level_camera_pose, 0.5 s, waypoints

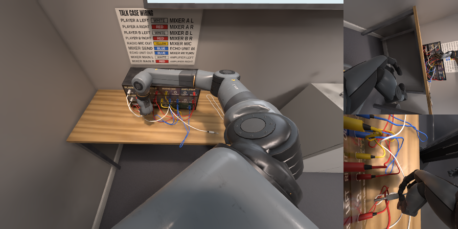R -177 530 450, -56 75 35, 50 64 -57, 0, tips 15 37 108, 24 51 109, 6 45 63, -14 43 56. L -137 707 -130, 66 -20 73, 58 -49 -65, 12, tips 17 -26 108, 26 -66 109, 6 -44 75, -13 -40 67. Base. Head -35 52. Camera 1445, 0 79 61, 100 0 0
R456633363444575535550564443000t500500500i500500500m500500500r500500500 L466677217566480573558451435012t500500500i500500500m500500500r500500500 B500500500 E500500

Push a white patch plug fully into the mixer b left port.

R455636368445576534547562437000t503506497i500494496m500500501 L466677217566480573558451435013i500499500
